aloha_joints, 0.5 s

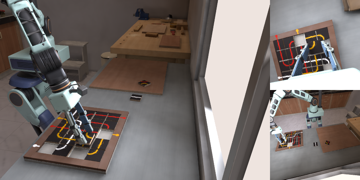R joints 70 56 26 73 -6 44 -55, 470 -496 76, 33 2 -94, 4 -100 -1, 54. Torso joints 356. Base. Camera 761 -1087 573, -17 88 -45, 98 19 2
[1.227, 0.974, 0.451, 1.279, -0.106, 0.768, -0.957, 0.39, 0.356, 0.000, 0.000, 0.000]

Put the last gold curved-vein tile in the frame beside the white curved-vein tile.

[1.236, 1.068, 0.436, 1.123, -0.110, 0.818, -0.992, 0.34, 0.356, 0.000, 0.000, 0.000]
